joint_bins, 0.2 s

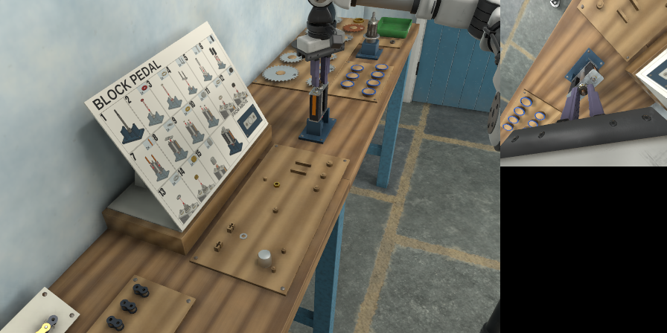R joints 85 93 -84 94 93 -96 -135, 666 -328 147, 0 -1 -100, 57 82 -1, 16. Torso joints 686. Camera 354 624 643, 39 -69 -61, -89 -45 -7

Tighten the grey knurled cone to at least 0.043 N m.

129 128 127 129 127 130 208 29 130
